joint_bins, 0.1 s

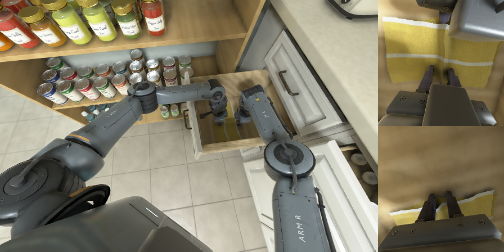R joints 80 -9 -122 29 -66 15 11, 631 -73 466, 7 -8 -99, -83 -56 -1, 29. L joints 66 16 -80 67 -67 -19 76, 571 30 468, 14 -22 -97, -84 -55 0, 36. Torso joints 312. Base. Head 31 69. Camera 208 29 1179, 31 19 -93, 52 -85 0

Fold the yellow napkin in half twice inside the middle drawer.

128 128 128 128 128 128 128 103 128 128 128 128 128 128 128 97 128 128 128 128 128 128
